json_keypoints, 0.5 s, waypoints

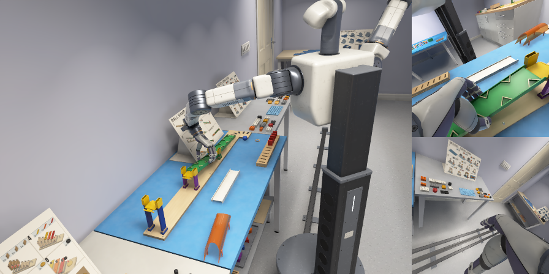R 409 -473 334, 0 0 -100, 100 0 0, 96, tips 15 -12 123, 21 106 124, 4 106 125, -13 107 122, -28 104 102. L 369 480 73, -23 23 -95, 72 69 -1, 48, tips 15 -14 124, 21 -78 125, 4 -77 125, -12 -76 122, -27 -74 109. Base. Camera -959 860 842, 87 -26 -42, -33 -94 -9
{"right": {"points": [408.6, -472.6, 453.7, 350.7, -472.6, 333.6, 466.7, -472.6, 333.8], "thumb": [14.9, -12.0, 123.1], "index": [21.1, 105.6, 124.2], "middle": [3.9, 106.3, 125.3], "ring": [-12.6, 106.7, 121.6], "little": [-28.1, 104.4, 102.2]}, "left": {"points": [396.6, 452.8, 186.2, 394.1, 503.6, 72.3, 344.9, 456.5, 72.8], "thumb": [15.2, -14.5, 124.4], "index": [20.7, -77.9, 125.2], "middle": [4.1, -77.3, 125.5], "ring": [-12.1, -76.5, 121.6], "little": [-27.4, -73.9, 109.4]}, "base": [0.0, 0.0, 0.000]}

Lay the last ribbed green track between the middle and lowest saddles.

{"right": {"points": [408.8, -472.7, 453.5, 350.9, -472.8, 333.5, 466.9, -472.8, 333.6]}, "left": {"points": [394.0, 456.2, 183.5, 388.4, 499.2, 68.5, 350.0, 462.4, 68.9], "thumb": [16.5, -46.5, 116.3], "index": [20.8, -60.5, 121.6], "middle": [3.8, -66.9, 122.5], "ring": [-11.8, -72.4, 120.4], "little": [-27.4, -73.6, 109.4]}}
